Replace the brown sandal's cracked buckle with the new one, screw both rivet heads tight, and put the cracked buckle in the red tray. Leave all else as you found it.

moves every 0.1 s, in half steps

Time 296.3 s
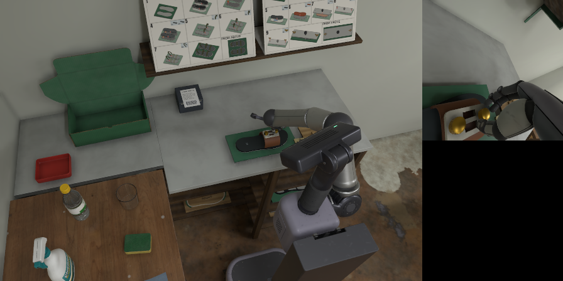C553 R578794486501600500557499582022t512522604i520557605m505557605r492534552e606709421

R498498496500360500500
R498498496500362500500
R499498498500368500500r500500501e643520523
R499498498500374500500
R500500500500380500500e668588559
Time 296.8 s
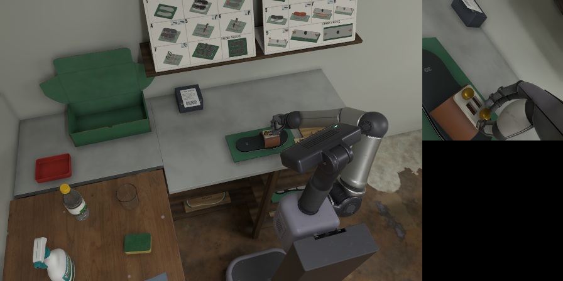C553 R578794485501600500462500592022t512522604i520557605m505557605r492534555e633709423

R500500500500386500500
R501500502500390500500
R504498503500390500500
R504498503500386500500
R503498501500378500500
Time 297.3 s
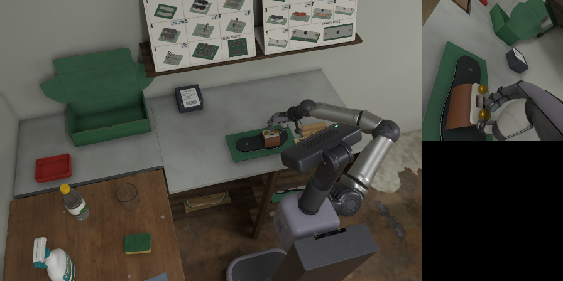C553 R578794486501600500406501534022t512522604i520557605m505557605r492534555e659734436

R500498500500370500500
R497498499501362502500
R496498500499360503500
R496500500499358503500e405536561
R496500497498360501500
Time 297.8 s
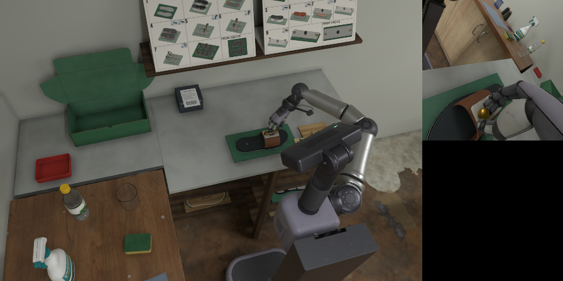C553 R578794486500600501422501438022t512522604i520557605m505557605r492534555e648747449

R496500497500368500500
R496500497500384500500
R498500496499418498500
R498500496501454497500
hold
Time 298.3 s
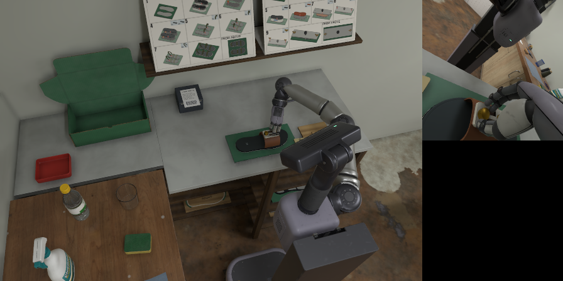C553 R578795486500600500477500403022t512522604i520557605m505557605r492534555e630750455

hold
hold
hold
R499498498t500505500i500494500m500496500
R499498498500502500500
Ri500494500m500496500
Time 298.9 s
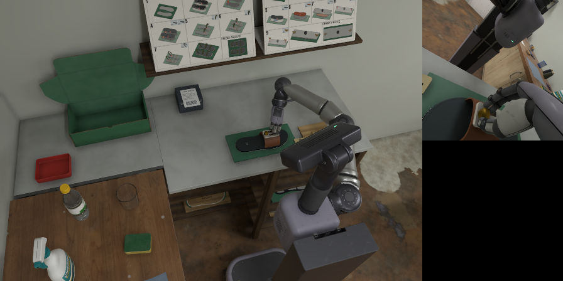C553 R578794486500600500477500403015t512526605i520552606m505553605r492534555e629750455

R499498498500504500500t500501500i500499500m501500500
R499498498500504500500t501504499i500497499m500499500r500500499
R499498498500510500500t501506498m500499499r500500497
R499498498500536500500t501504499
R498498496500568500500t501504499i499496499m500498499e561500488
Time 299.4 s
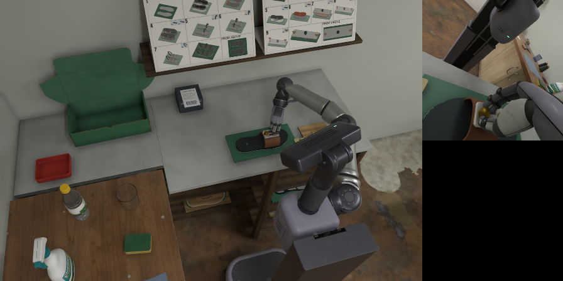C553 R578795486500600500465500406012t512527604i520552606m505552604r492534553e631749455

R500498496502600499500t501505499m500498500r500500498
R500498496500622500500t501506499r500500498
R501498497501634502500t501507498i499495499m500498500r500500498
R498498496501638502500t501508498i499495498m500497499r500500498
R498500496501640502500t502509497i499494498r500500498e590470438
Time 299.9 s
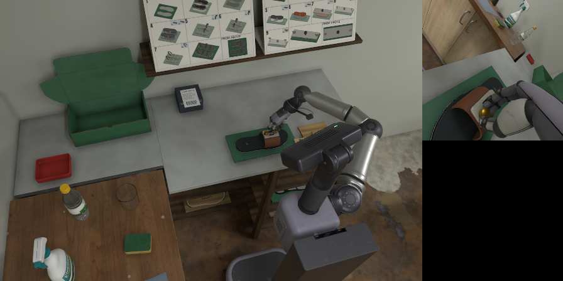C553 R579795486502600501404502472011t512528604i520551605m505552605r492534550e652746447

R498500496502638504500t502510497i499493498m500496498r500501498
R496498497502632504500r500501498
R496498496502624504500e492398439
R496498496501616502500r500501499
R496498496501614502500
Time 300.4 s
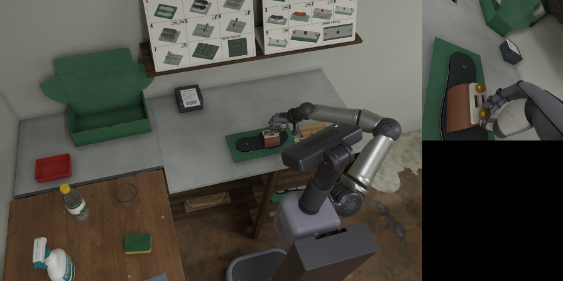C553 R578795485501600500421501561011t511527604i520550605m505552604r492535548e657729434

R498500496501614502500
R499498498501618502500t504511497i499496498r500501499
R499498498503624501500e311412422
R500498500502632499500
R498500501502636499500t505509497i499494498m499495498
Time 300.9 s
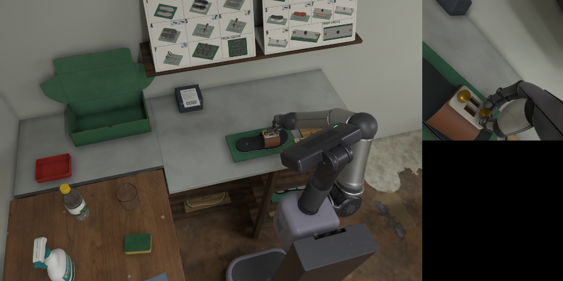C553 R578795485500600499500501600011t512528604i520551605m505552604r492537547e622705418

R498500501502640499500
R496500500502640499500e383526507
R495500498502640499500e404540527
R495500498500640500500t502511497m500498500e425552546
R495500498500638500500e450560565
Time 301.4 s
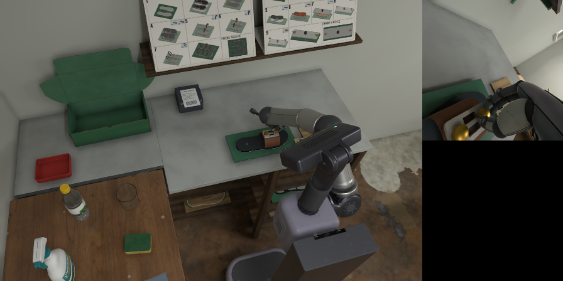C553 R578795486499600501587500550011t513528604i520551605m505551604r492537547e598710420

R497500499497638499500e465566573
R497502499497626499500
R497502499497610499500m500496498
R496500497499572498500
R498500496500538500500
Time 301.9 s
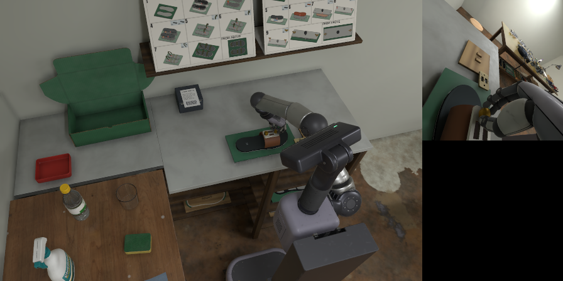C553 R578795486501600500596500473010t513528604i520551605m505551605r492537547e592722432

hold
R499500498t502506498i498495498m501498499
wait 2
Rr500500501
Rt501505499i500496499m500498500
Rt500502500i500498500m500499500r500499500
R499498498500498500500t500499500i500501500m500501500r500500499
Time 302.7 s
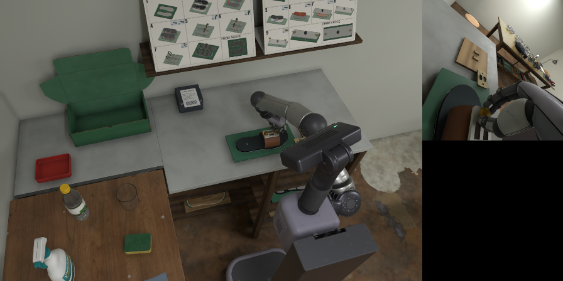C553 R578795486500600501596500470012t513527604i520552605m506552605r492536547e592723433

Rt500498500i499502500m500502500
R499498498500492500500t500497500i499503500m500504500e507496501
R499498498500466500500m500503500
R499498498500436500500i500502500
R498496496500402500500t500498500r500499502e523452457
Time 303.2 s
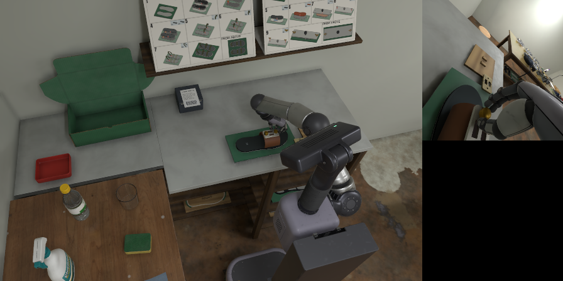C553 R578795486500600500600500494018t513524604i519555605m506556605r492537546e593721431

R498496496500380500500r500498505
R500496496499366498500t500498500m500501500r500498506e556438447
R501496497499362498500r500498506
R500496496500362500500r500499504e586450462
R498496496500362500500r500500503
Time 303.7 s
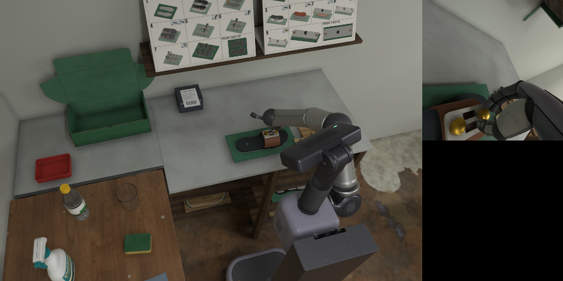C553 R578794486501600500559500581021t513522604i519556605m506556605r492534554e605709421

R498498496500360500500i501501500e616476487
R498498496500362500500
R501498497500366500500
R499498498500372500500e658546540
R499500498500380500500
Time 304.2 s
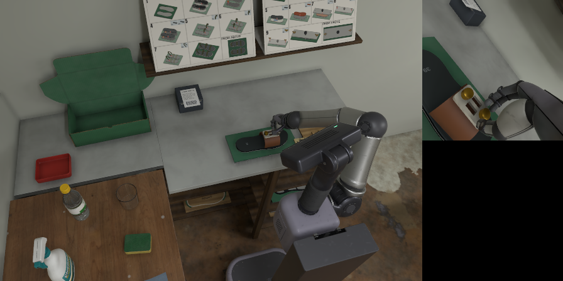C553 R578794485501600500463501593022t513522604i520557605m506557605r492534555e632708422

R500500500500386500500e664616570
R501500502500390500500
R504498503500390500500
R504498503501386502500
R501498502501380502500
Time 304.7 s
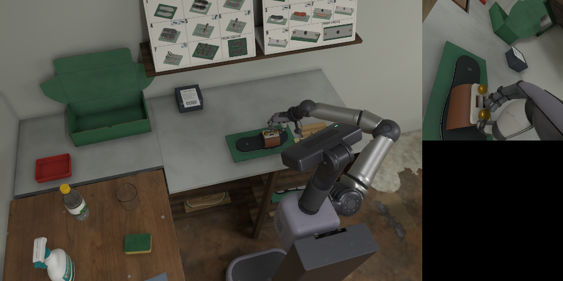C553 R578794485501600500407501536022t513522604i520557605m506557605r492534555e659734436

R501498502501370502500
R498498501500364500500
R497500499498360501500e425548564
R495500498499358503500
R496502497498358501500
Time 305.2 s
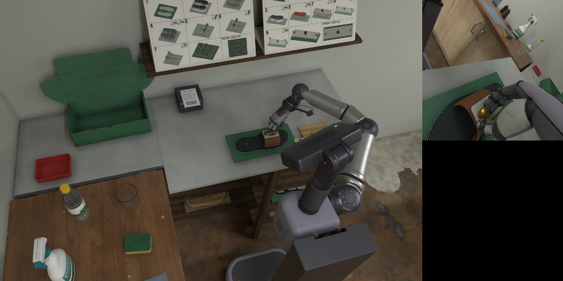C553 R578794486501600500420501440022t513522604i520557605m506557605r492534555e649747449

R496500497500368500500
R496500497500382500500
R496500497500414500500
R498498496499450498500
R501498497501480497500
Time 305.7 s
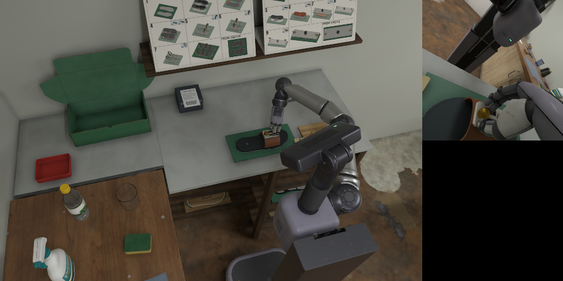C553 R578795486500600499476499403022t513522604i520557605m506557605r492534555e630750455

R501498497
hold
hold
Rt500504500i500494500m500496500
hold
R499498498502502499500t500504500i500494500
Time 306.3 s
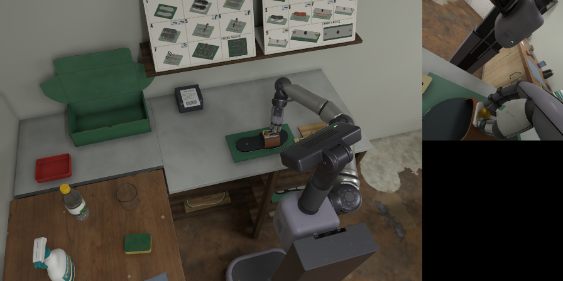C553 R578795486500600500477500403016t513525604i520553606m506554605r492534555e629750455

Rt500504500m500496500
R499500498500504500500t500503499i499497499m500499500
R496500497500510500500t501505498i499496498m500499499r500500498
R499500498500536500500
R499498498500568500500i499497499r500500498e561500488
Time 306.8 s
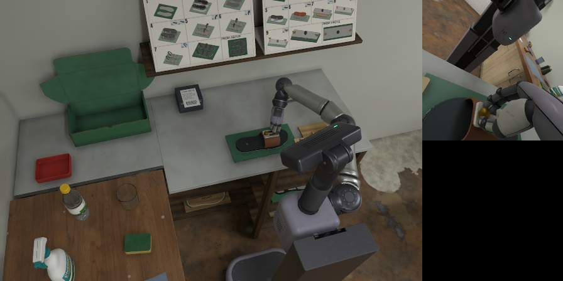C553 R578795486501600500470501405012t513527604i520551605m506552604r492534554e631749455

R499498498501600502500t500503499i499498499r500500498
R499498498501622502500t500504499i499497499r500500498
R500498496501634502500t501505499i499496499m500498500r500500498
R498498496501640502500t501506499r500500498
R498498496501640502500t501507498i499495499m499497499r500500498e588470439
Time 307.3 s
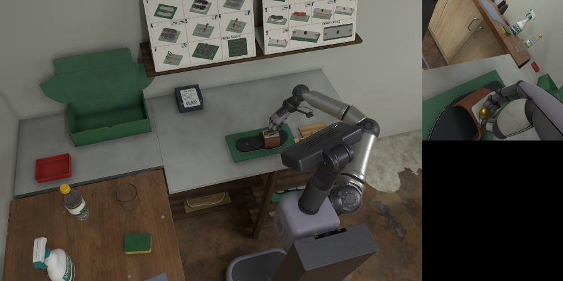C553 R578795486502600501408502462012t512527604i520551605m506552605r492534551e652746447

R498498496501638502500t501508498m499497499r500500498
R496498497500630504500m500496499r500501498
R496498496500624504500t502508498i499494498r500501498e492398439
R494498496502616504500
R496498496501612502500t502510497r500501499
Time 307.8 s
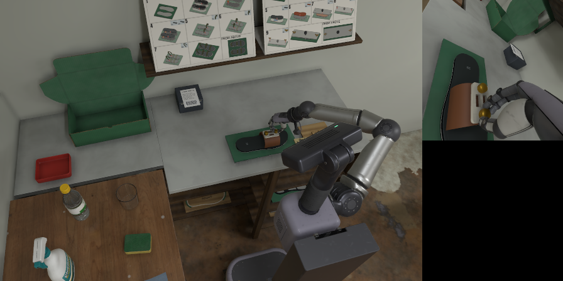C553 R578795486501600500416501554011t511527604i520550605m505551605r492535548e657729434

R496498497501610502500e357356424
R499498498501616502500
R499498498501622502500e311412422
R497498499502630499500t505509498m499495498
R498498501502636499500e343484462
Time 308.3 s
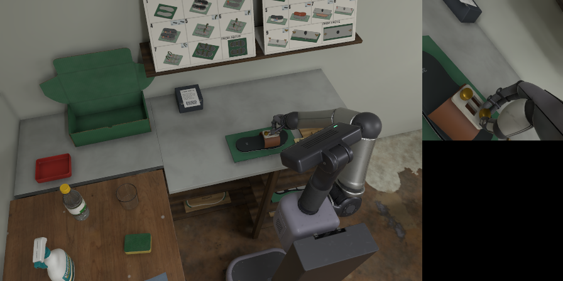C553 R578795485500600499487501599011t511528604i520550605m505552605r492536547e622705418

R498498501504640498500e366508486
R497500499502640499500
R497502499502640499500e401540525
R495502498500640500500e422550545
R495504498500640500500t503506499i499498500m501500500e451560567
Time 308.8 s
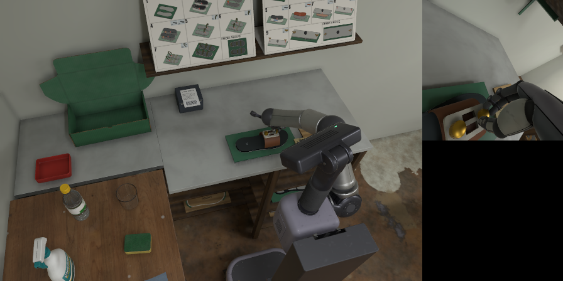C553 R578794486500600501580499561010t512528604i520550605m505550604r492536547e598710420

R497504499498638501500
R497504499498628501500i499497499r500499502e471564568
R497504499498612501500
R496504497499576498500
R497504499500540500500t502504499m499497499
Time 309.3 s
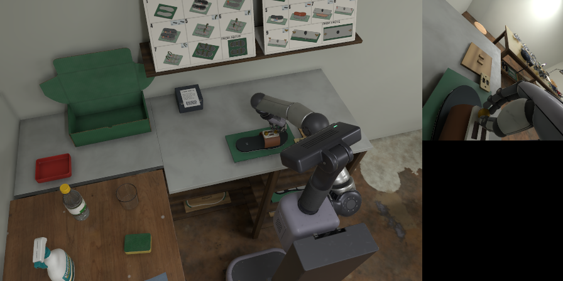C553 R578794486500600501597500476011t512528604i520551605m506552605r492535549e592722432

hold
Rt502506498i499495499
R499502498498500501500
Rt502508497i499494498m500496498r500501499
hold
Rt501505499i500497499m500498499r500500499
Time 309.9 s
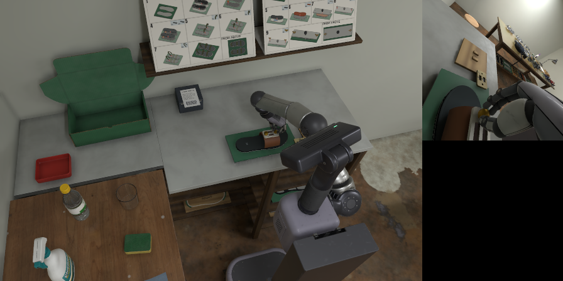C553 R578794486501600501595500470010t512528604i520551605m505550604r492536548e592723433

Rt500501500i500500501m500500501r500499501
R497502499498500501500t500499500i500502500m500502500
Rt500497500i499503500m500503500
R499500498t500496500i500504500m500504500
R499492498500500500500t500493500i500508500m500507501r500500501
R504478498502494499500t500486501i500515500m500515501r500499503
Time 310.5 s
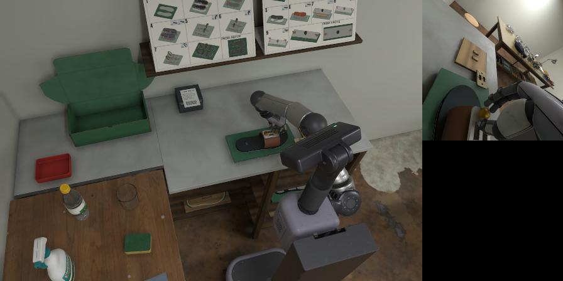C553 R578794486501600500595500470022t512522604i520557606m505557605r492535550e592723433

R513462496508476498500t500479500i500521499m500522500r500499504
R533454495515450499500t500475500i500523499m500524500r500499504e534436443
R565458492526420498500r500500503e564410413
R590470489531400500500i500508500e591404395
R605486486531396505500m501502500e607414391
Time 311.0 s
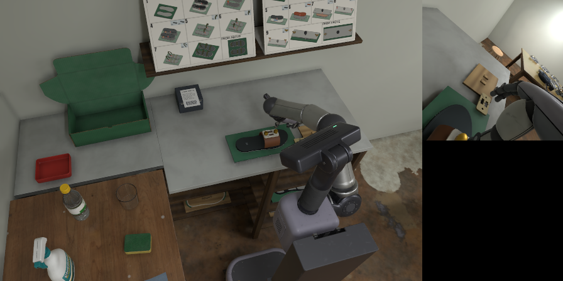C553 R590786486497599516598500518074t512496604i520583605m505583605r492534555e601710420

R605498486528400506500e629438409
R587510486520416508500e666470456
R561518488513432509500e699510501
R543522492510446511500e716550531
R534520497510452511500e720590538
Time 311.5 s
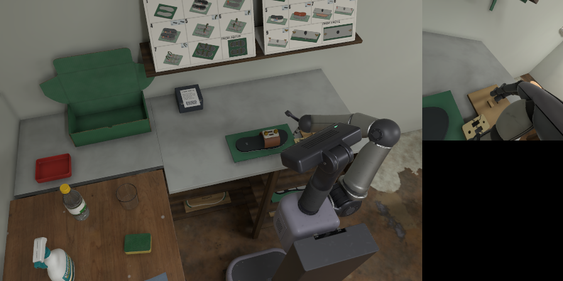C553 R605789484479595522574501568075t512495604i520583605m506583605r492534555e637705412

R532518497512456510500e718632535
R530518496512454510500e706676523
R528522497511454513500e682712508
R523524497509452513500e647746494
R521526498507450514500e603762478
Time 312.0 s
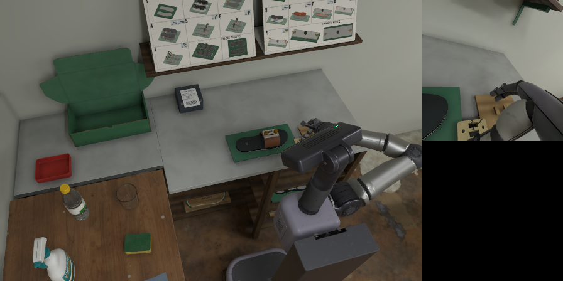C553 R611793483463591518545500589075t512495604i520583605m506583605r492534555e680742416

R519528497507448514500e560758463
R517534498505432520500e523726446
R517540498504414525500e506658437
R518534500502412526500e505578446
R515524504504424525500e505512470
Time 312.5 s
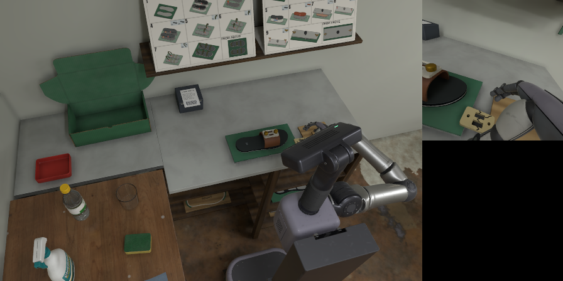C553 R614800482445583493491502600075t512495604i520583605m506583605r492534555e687783406

R509512504502450517500e504488494
R502504504503474510500e504486498
hold
hold
hold
hold
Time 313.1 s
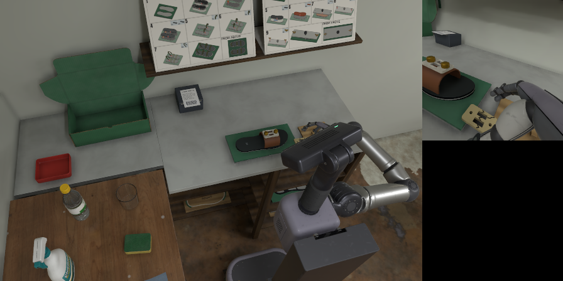C553 R615801482442580485475500597075t512495604i520583605m506583605r492534555e688781405

hold
hold
R498500501
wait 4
Rt501499500i499502500m499493499
Rt500497500i496504500m498476492
Rt501495500i494505499m499460475
Rt500496499i494504499m500463463
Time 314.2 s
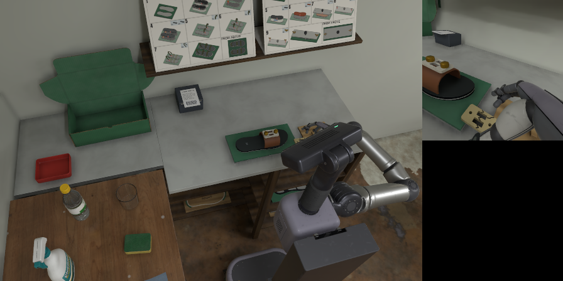C553 R615801482442580485475500597068t512492604i517587605m503559597r492534555e688781405

Rt500497499m502478469
hold
Rt500499500m500498494
Rm500499495
Rm500500496
